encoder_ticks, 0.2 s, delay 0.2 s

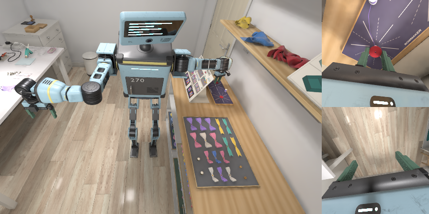R joints 108 -2 85 98 91 95 84, 376 -580 227, 0 0 -100, 0 100 0, 110. L joints 125 97 102 60 -102 -66 48, -265 726 67, 0 0 -100, 39 -92 0, 35. Torso joints 460. Base. Camera 1056 5 969, -72 10 -69, 6 100 8
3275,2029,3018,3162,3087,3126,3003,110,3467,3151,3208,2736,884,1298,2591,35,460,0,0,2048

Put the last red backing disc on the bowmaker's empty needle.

3276,2029,3018,3162,3087,3126,3003,110,3483,3161,3214,2723,870,1317,2598,0,460,0,0,2048
